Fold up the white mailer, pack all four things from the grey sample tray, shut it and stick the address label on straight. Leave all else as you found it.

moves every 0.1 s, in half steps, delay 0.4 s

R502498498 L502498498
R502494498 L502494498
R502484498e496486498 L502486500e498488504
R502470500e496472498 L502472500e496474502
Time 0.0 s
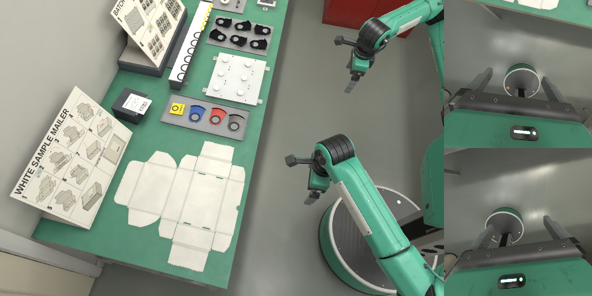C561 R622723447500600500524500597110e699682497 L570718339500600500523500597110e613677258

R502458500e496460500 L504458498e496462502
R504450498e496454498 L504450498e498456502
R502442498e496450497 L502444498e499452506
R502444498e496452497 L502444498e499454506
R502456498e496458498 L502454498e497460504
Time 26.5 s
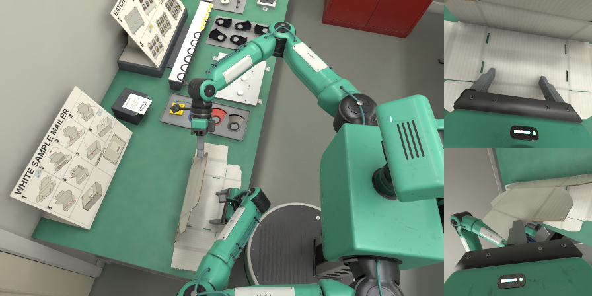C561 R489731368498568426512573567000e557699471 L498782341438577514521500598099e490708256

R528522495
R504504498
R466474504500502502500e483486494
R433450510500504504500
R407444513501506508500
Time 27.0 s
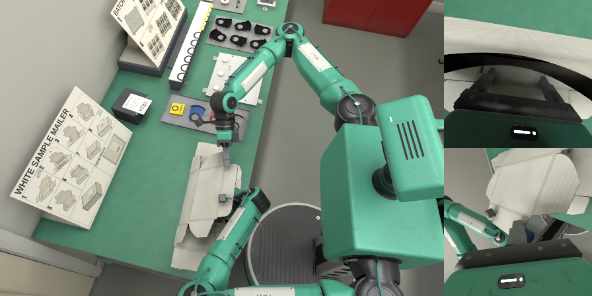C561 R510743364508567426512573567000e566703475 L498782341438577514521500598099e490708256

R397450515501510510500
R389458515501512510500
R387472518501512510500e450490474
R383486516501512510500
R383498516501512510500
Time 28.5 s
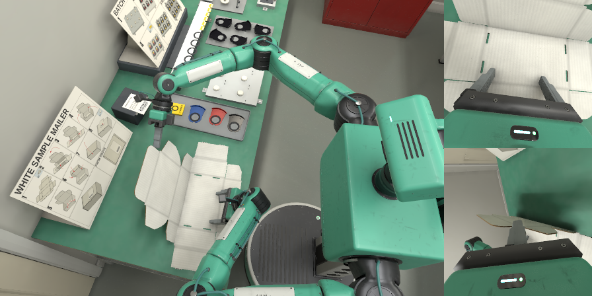C561 R445740385483564425512577563000e542707460 L498782341438577514521500598099e490708256

R531568510495496460500
R530566498497496460500
R532566494497494462500
R533568492495494462500
R540570483496496464500e480530470
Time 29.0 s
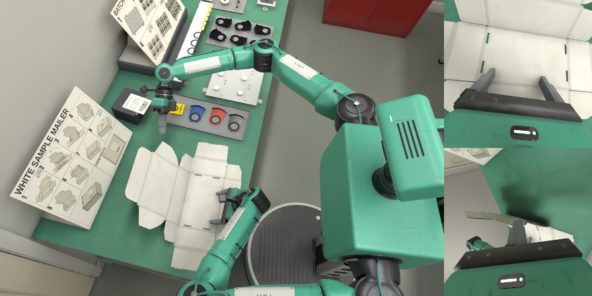C561 R450753402498563422529575559000e542711460 L498782341438577514521500598099e490708256

R545570468498496470500
R542556461500498482500
R533538460
R519516476
hold
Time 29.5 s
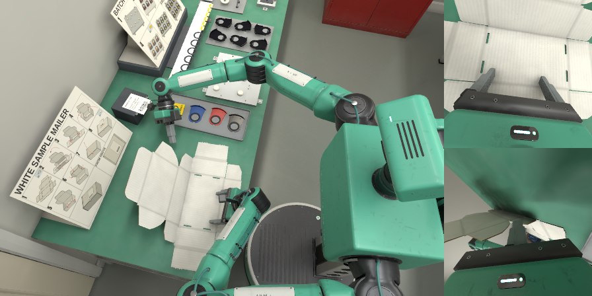C561 R459771400521556420550564558000e537719453 L498782341438577514521500598099e490708256

hold
hold
hold
hold
R500500498
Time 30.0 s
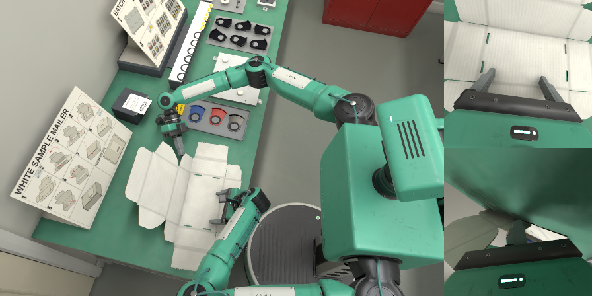C561 R465778394524555420553561558000e539722453 L498782341438577514521500598099e490708256

R498502498
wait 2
R502498498
R503498496
R520500481500498498500
R537498469498498496500
R547486470494502497500
R545470476492504501500e541492535
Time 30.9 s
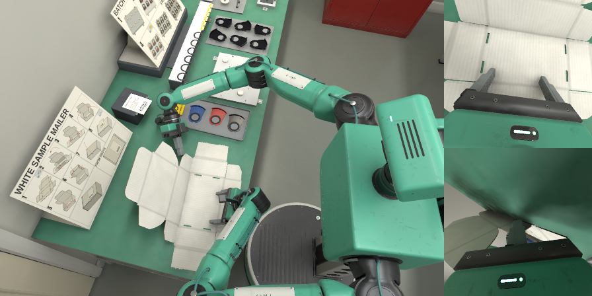C561 R464778394524555420553561558000e539722453 L498782341438577514521500598099e490708256

R541466473495504511500e537484536
R534468464500502520500
R523476459507498527500
R513482458512494533500
R505490459516494532500
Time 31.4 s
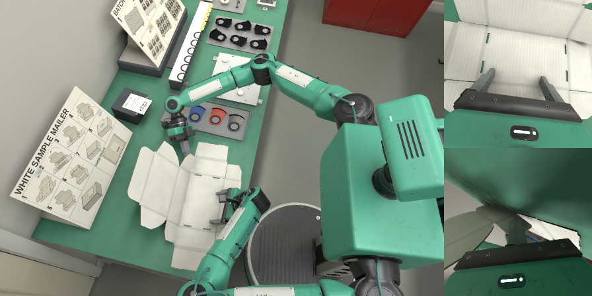C561 R474775387524552418554563555000e547721460 L498782341438577514521500598099e490708256

R499494462518494532500
R495500462520496530500
R491502461522496532500
R485508461520498532500e479484490
R480512464520498532500
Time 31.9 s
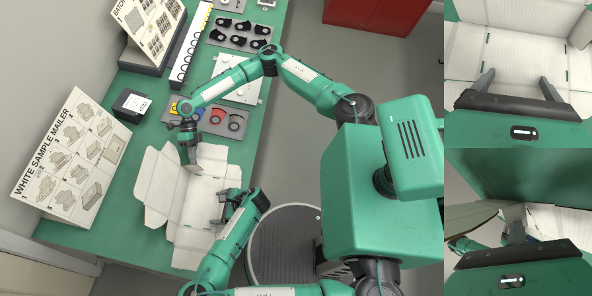C561 R478771377511564424535569563000e551716464 L498782341438577514521500598099e490708256

R474516471516500530500
R475514477509500527500
R496502497500500504500
R520488516491500479500
R526482529486502467500
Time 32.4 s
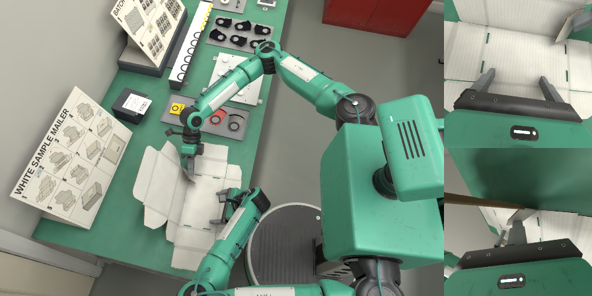C561 R474772368493578437514563576000e547713462 L498782341438577514521500598099e490708256

R524488533482502466500
R516490534480502466500
R510496535480502468500 L500522496
R496498537480504468500e497512494 L489522495
R487502540480504468500 L475522495
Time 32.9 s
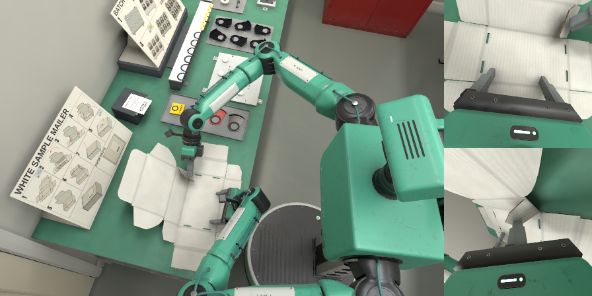C561 R475772370496576435518565574000e548714463 L498782341438577514521500598099e490708256

R485500544484500472500 L447522496
R489502542489492479500 L423522497e499488476
R480502521500482496500 L413524496e500488480
R470502500507474511500 L415524494e500488480
R474500485510470519500 L431524492e502500484
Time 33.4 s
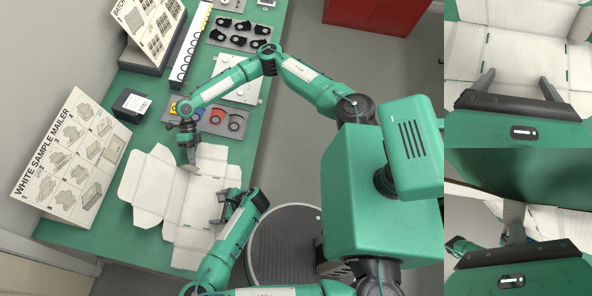C561 R476771380514561422539569561000e550717463 L497782341439578514522500598099e490708255

R490502483513470521500 L449520492498500498500e501502490
R512504484513470521500 L471500491497500492500e499488492
R527502487513470521500 L479478490496498486495
R533498486511470521500 L478476489495496476500
R534496484511468521500 L481484490494496468496
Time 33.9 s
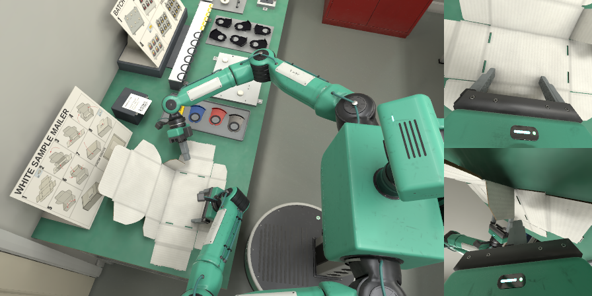C561 R471771384528562427527568568000e540717456 L479782341440578515523500597099e490702250

R532498484511468521500e489480495 L478498489493496463500
R528500484513470521500e489482495 L476500487493496461496
R526500485513470521500e491486495 L474500487493494463500
R528502484511470521500e491492495 L474502487493494463495
R526498485511470521500 L474500489493496463500
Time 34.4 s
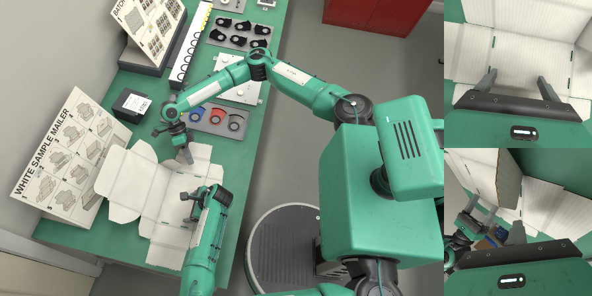C561 R477771380534574442494563578000e539714456 L473779339456589510521500598090e489697247

R524500485511470521500 L478502489493496463500
R524500485510470519500 L483512492494498470500
R526500485510470519500 L489528493498498482500
R526498485513470521500 L498534496499498492500
R524498485513470521500 L502530498
